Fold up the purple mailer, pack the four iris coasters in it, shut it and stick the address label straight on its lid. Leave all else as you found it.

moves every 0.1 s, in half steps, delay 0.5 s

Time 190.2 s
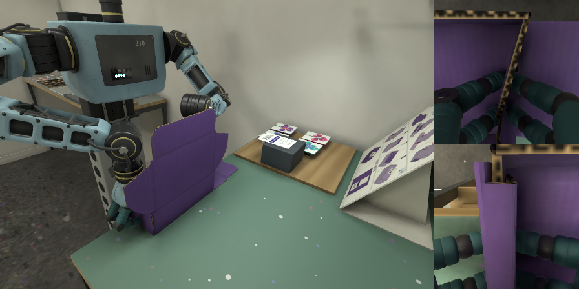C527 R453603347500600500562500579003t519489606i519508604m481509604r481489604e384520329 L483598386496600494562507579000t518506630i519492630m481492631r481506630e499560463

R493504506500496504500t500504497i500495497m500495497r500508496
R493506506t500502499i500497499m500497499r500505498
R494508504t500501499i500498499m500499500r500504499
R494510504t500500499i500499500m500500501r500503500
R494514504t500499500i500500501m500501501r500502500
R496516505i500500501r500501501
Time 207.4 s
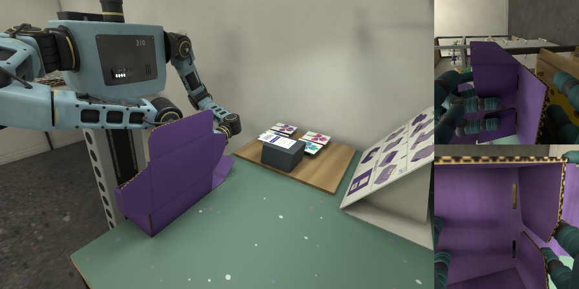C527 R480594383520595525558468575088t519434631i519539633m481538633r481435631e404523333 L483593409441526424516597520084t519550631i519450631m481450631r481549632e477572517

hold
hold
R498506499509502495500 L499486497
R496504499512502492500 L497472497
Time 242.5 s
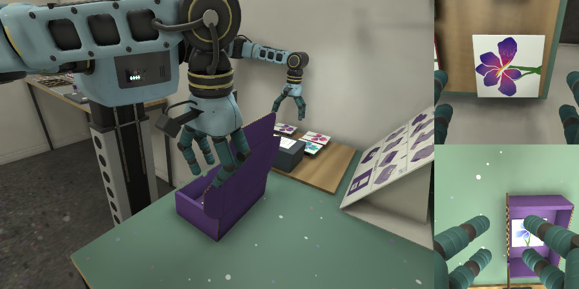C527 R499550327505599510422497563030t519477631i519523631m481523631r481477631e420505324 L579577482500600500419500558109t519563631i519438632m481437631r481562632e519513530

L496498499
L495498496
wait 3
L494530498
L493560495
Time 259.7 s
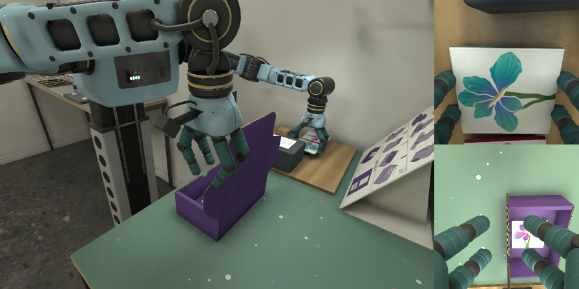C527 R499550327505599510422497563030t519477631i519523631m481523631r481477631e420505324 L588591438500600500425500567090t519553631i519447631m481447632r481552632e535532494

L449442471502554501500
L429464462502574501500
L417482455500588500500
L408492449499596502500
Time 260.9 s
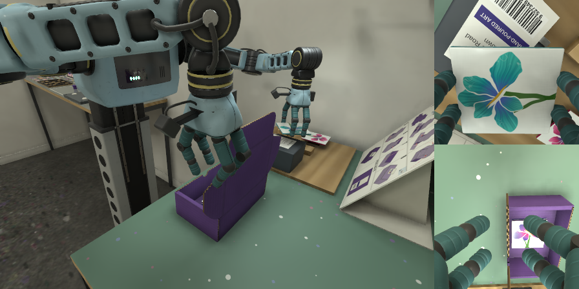C527 R499550327505599510422497563030t519477631i519523631m481523631r481477631e420506324 L562569423501600500515500599090t519553631i519447631m481447632r481552632e536526494

L408500438500576500500
L410502428500556500500
L411504416500536500500
L412508401499506502500
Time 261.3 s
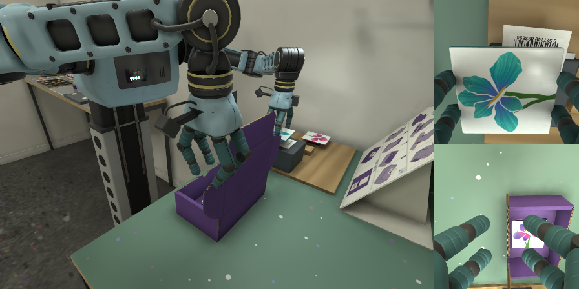C527 R499550327505599510422497563030t519477631i519523631m481523631r481477631e420505324 L546569414500600500567500574090t519553631i519447631m481447632r481552632e537527489

L414510389499480502500
L417512382498462499500
L418512380498450499500
L421514379498446499500
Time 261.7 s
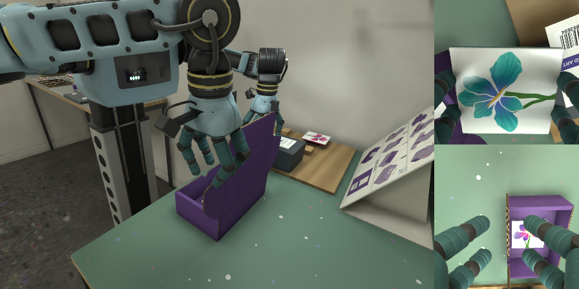C527 R499550327505599510422498563030t519477631i519523631m481523631r481477631e420506324 L531570402501600501589499545090t519553631i519447631m481447632r481552632e537529477

L425516385498448499500
L444528407496460499500
L463538436496474499500
L483534467
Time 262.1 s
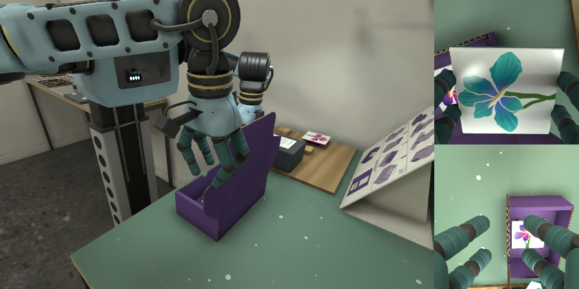C527 R499550327505599510422498563030t519477631i519523631m481523631r481477631e420505324 L518572383500600501581499558090t519553631i519447631m481447632r481552632e532531456

L494520487
Le499498497
hold
hold
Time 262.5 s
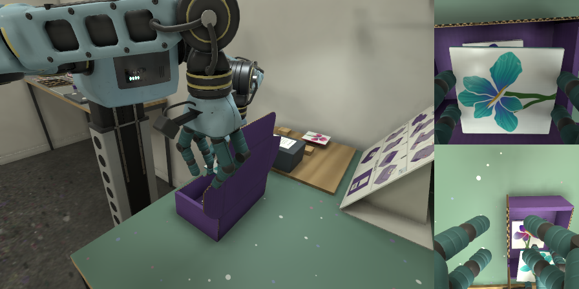C527 R498550327505599510422498563030t519477631i519523631m481523631r481477631e420505324 L507576366500600501565499576090t519553631i519447631m481447632r481552632e522532440

hold
L499524502
L501548503
L501566503
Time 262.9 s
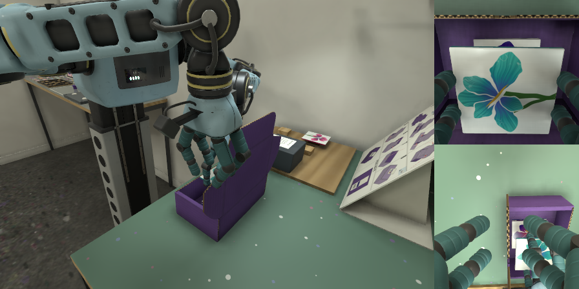C527 R499550327505599510422498563030t519477631i519523631m481523631r481477631e420505324 L507579364500600500563499577090t519553631i519447631m481447632r481552632e521532439

L501568503
L499562502
L499552502
L499540504
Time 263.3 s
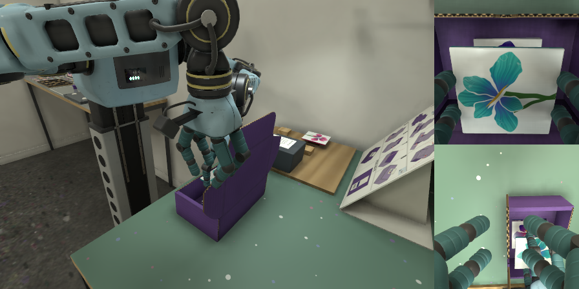C527 R498550327505599510422498563030t519477631i519523631m481523631r481477631e420505324 L507582364500600500563500577090t519553631i519447631m481447632r481552632e520533439

L499528504
hold
hold
hold
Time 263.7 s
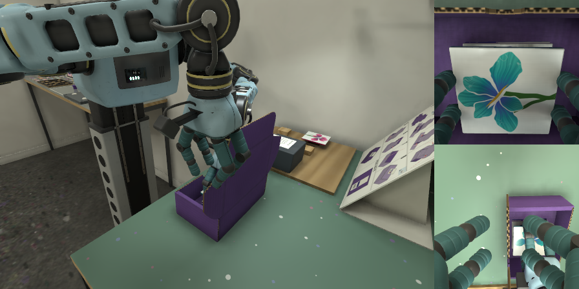C527 R498550327505599510422498563030t519477631i519523631m481523631r481477631e420505324 L507593364500600500563500577090t519553631i519447631m481447632r481552632e519538439

hold
hold
hold
L500500504
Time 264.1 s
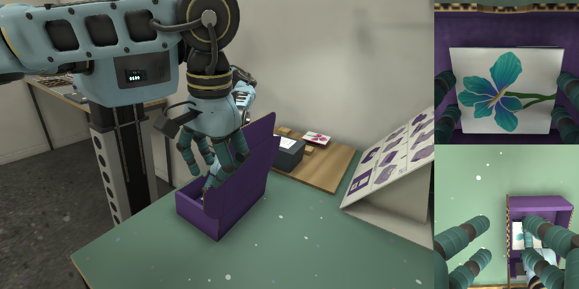C527 R498550327505599510422498563030t519477631i519523631m481523631r481477631e420505324 L507597364500600500563500577090t519553631i519447631m481447632r481552632e518539440

hold
L500500504
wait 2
Lt500494501i500510501m500509501r500490501
Lt500501500i500501500m500501500r500501500
Lt500502500i500498500m500498500r500502500
Lt500504500i500496500m500496500r500504500
Lt500509500i500491500m500491500r500508500
Li500491500m500491500r500508500
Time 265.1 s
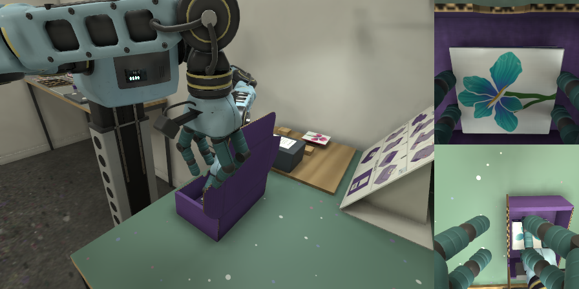C527 R498550327505599510422498563030t519477631i519523631m481523631r481477631e420505324 L507597364500600500563500577092t519554631i519446631m481446631r481554631e518539440

Lt500505500i500495500m500495500
Lr500502500
L501496503
L501492503
L499472504
L496442505
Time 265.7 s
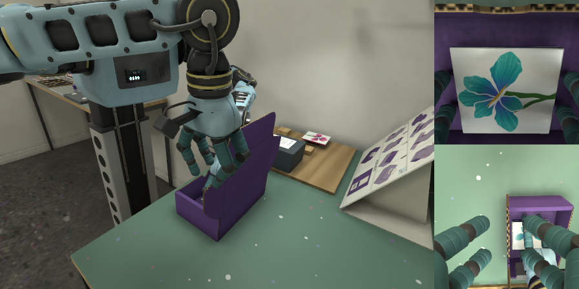C527 R498550327505599510422498563030t519477631i519523631m481523631r481477631e420505324 L507597364500600500563500577109t519563631i519437631m481437631r481562631e518539440

L497412514
L499390523e527456508
L509390542500506500500
L526406566502518501500
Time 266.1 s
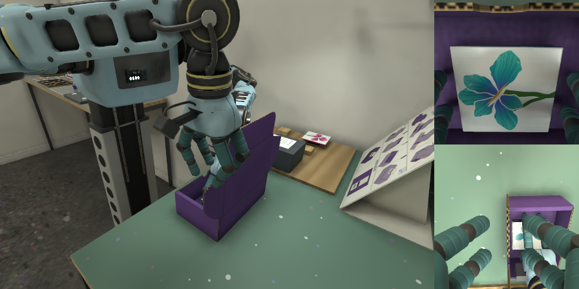C527 R498550327505599510422498563030t519477631i519523631m481523631r481477631e420505324 L507595364500600500563500577109t519563631i519437631m481437631r481563631e519539440

L548432592502532501500
L568458612502546501500
L582476626502556501500
L586484632502558501500
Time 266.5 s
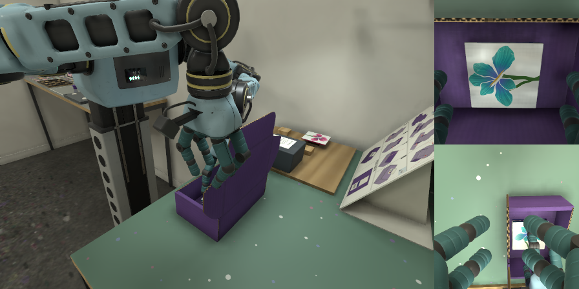C527 R498550327505599510422497563030t519477631i519523631m481523631r481477631e420505324 L507580367500600499564500577109t519563631i519437631m481437631r481563631e523533442

L591488630502548501500
L594490627
L602492619503500499500
L609494611503468499500
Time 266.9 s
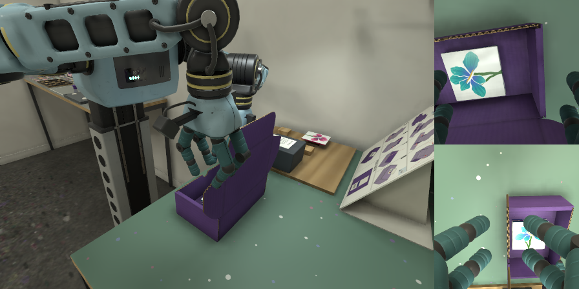C527 R499550327505599510422497563030t519477631i519523631m481523631r481477631e420505324 L516571383500600499579500561109t519563631i519437631m481437631r481563631e532531457

L616496603502438501500e500478594
L621496597502416501500
L623496593502402501500
L623496591503396499500
